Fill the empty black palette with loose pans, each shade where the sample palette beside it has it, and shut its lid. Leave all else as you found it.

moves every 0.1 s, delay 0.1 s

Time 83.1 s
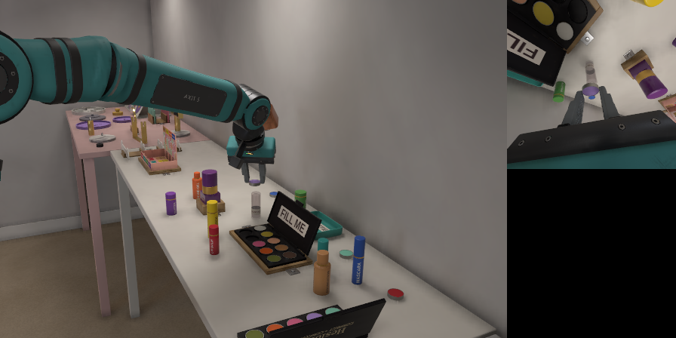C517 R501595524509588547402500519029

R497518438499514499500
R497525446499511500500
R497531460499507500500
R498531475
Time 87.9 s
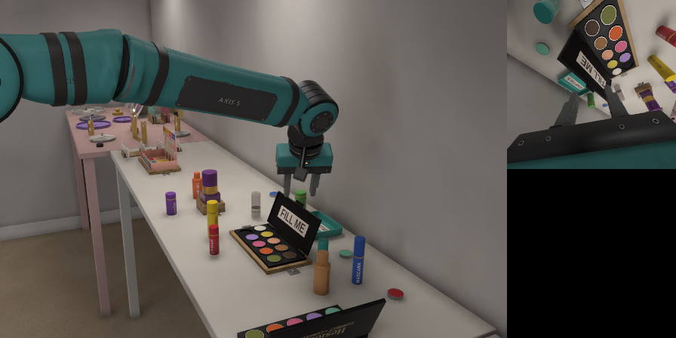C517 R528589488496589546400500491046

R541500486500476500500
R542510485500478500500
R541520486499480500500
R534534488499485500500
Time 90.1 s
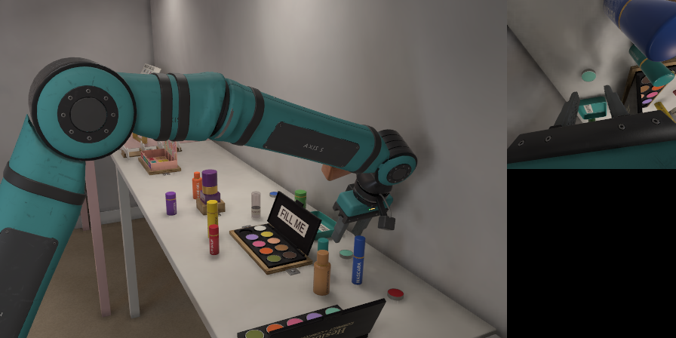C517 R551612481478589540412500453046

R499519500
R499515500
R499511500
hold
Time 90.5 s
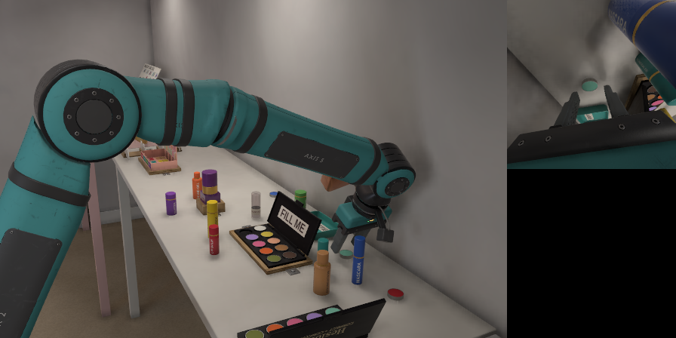C517 R551619481478589540412500453046

R499502500
hold
R498500500500500500481
hold
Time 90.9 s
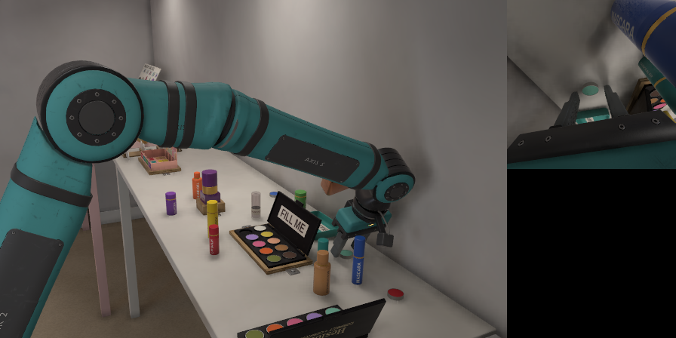C517 R551620481478589540412500453046

hold
R499498500
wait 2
R499491500
R499480500
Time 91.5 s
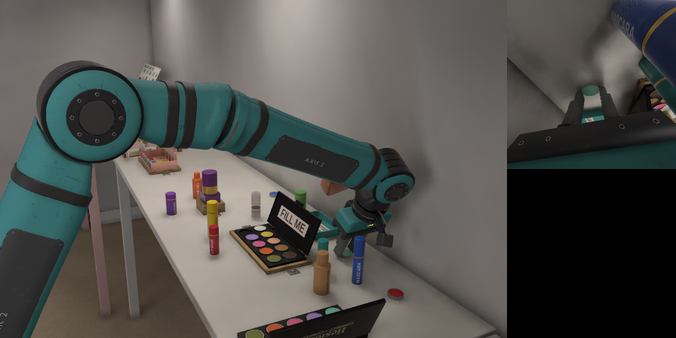C517 R551621481478589540412500453029

R497462501
R495447502500501499500
R489438505500503499500
R482435508500505500500
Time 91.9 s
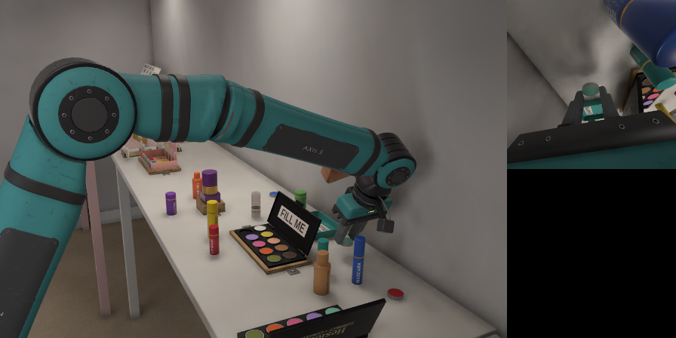C517 R551611481478589540412500453029

R472442512500508500500
R464452516500512500500
R456468520500516500500
R451482522500520500500
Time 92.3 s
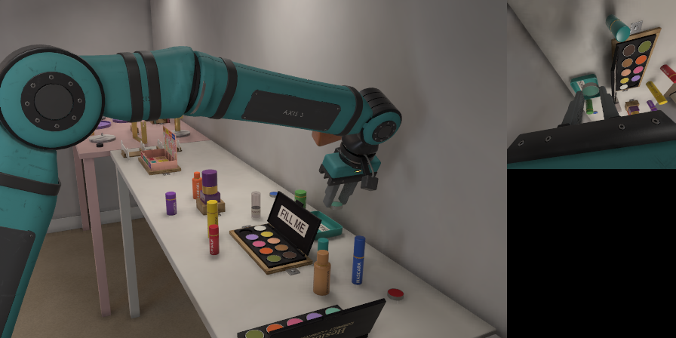C517 R543591484482589542408500461029

R450496523500522500500
R451505523500523500500
R452512522500524500500
R452516521500524499500
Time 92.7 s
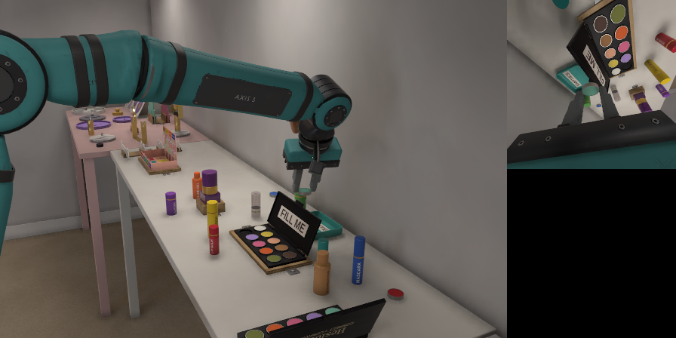C517 R527588492493589544401500485029

R450520522500523499500
R449524522501522499500
R451529522501520500500
R455532519501516500500
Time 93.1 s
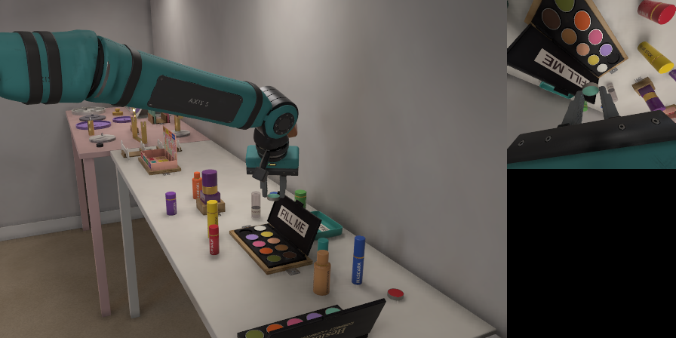C517 R510595499506589544401500513029

R466533514500511500500
R477532509500506500500
R488526504
R495518501
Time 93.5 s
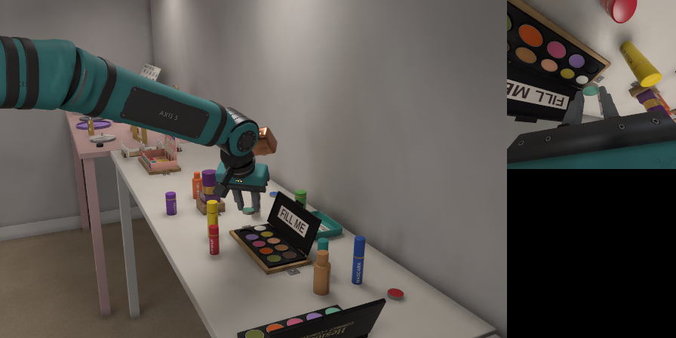C517 R497606505513589543404501528029

R498509500
hold
hold
hold
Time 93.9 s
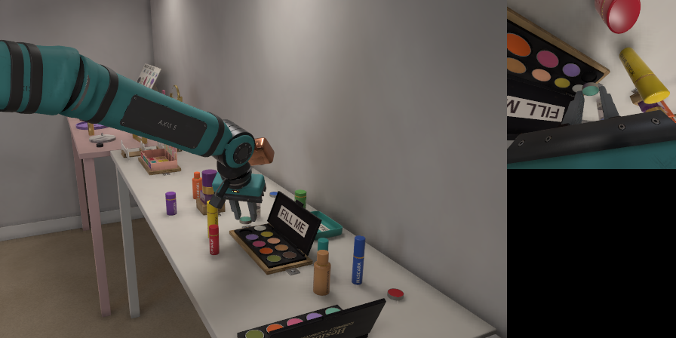C517 R496611506513589543404500529029

hold
hold
R500499498
R501499498
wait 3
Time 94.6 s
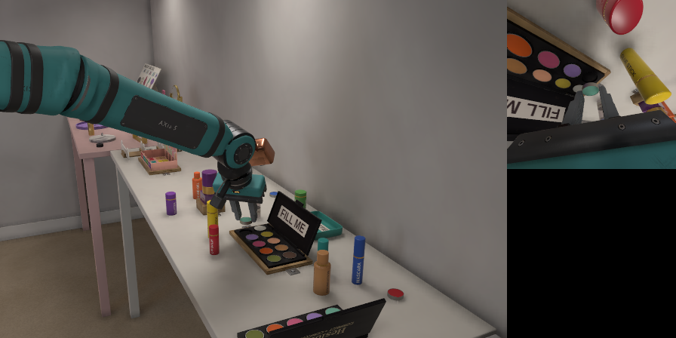C517 R496611505513589543404500529029

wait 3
R499504500
R498510500
R498515500
R499515499
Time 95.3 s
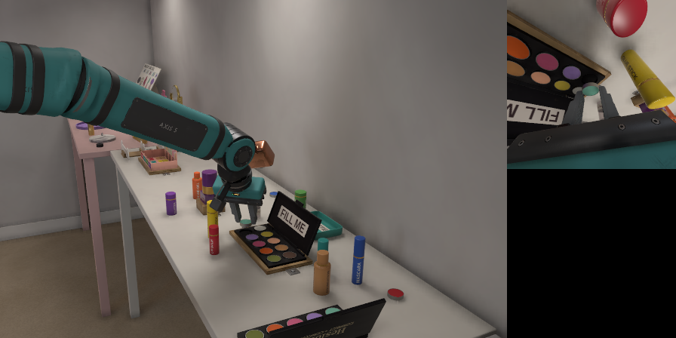C517 R496614505513589543404500529029

R500511499
R500507499
R499504499
R499502499500500500503
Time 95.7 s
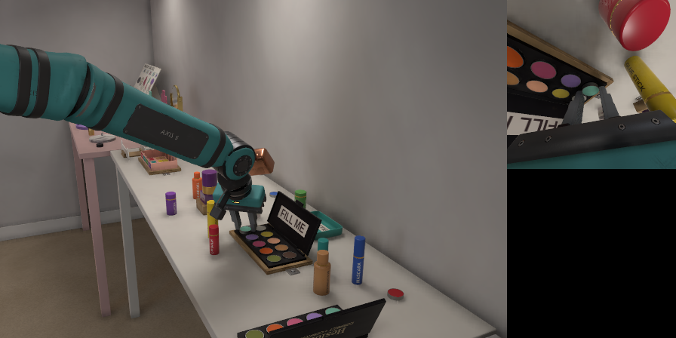C517 R496618505513589543404500529029

hold
R500499500
hold
hold
hold
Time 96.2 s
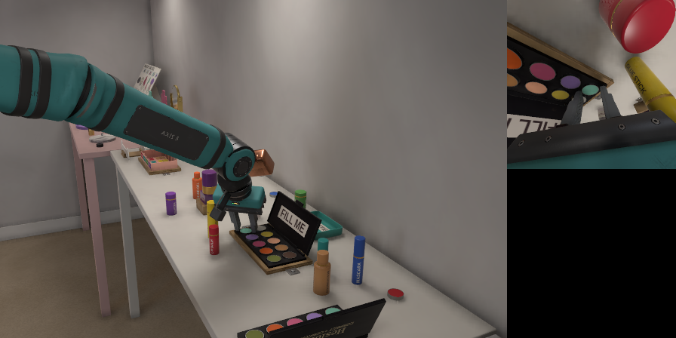C517 R496618505513589543404500529032

R499491499
R500481499
R504465498500502500500
R510452498500504500500
R520448497501510500500
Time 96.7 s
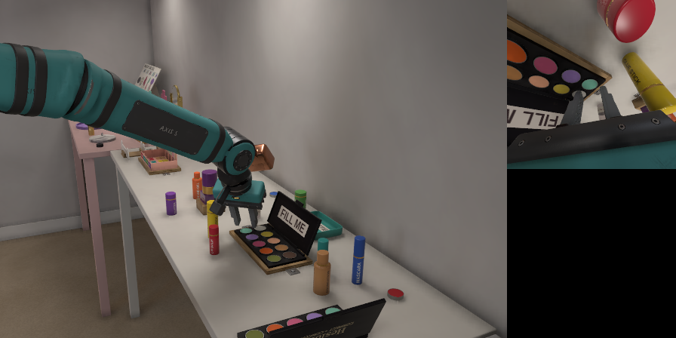C517 R496613505513589543404500529032

R528452496501515500500
R533464495501520499500
R534475495501522499500
R532484495502523498500
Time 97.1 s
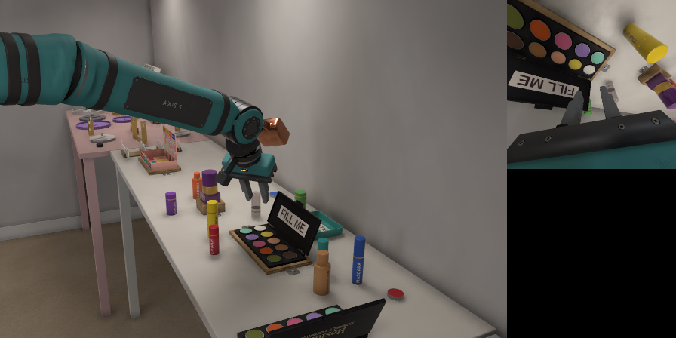C517 R505597504519589541410500543032

R531489495502523498500
R529493495501523498500
R529495495501523499500
R529497495501523499500
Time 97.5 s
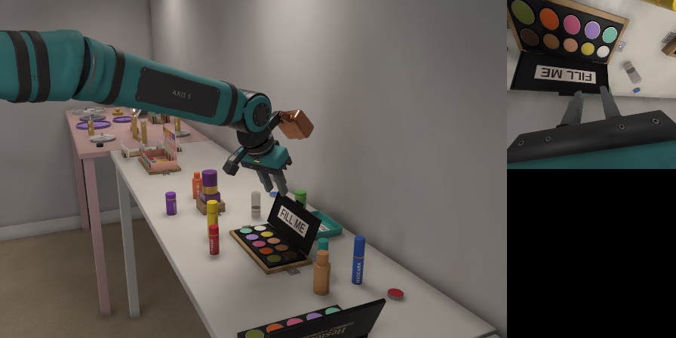C517 R516593503531588536425500566032

R530499495501522498500
R532502495500521498500
R532506495500520498500
R528514495500516499500
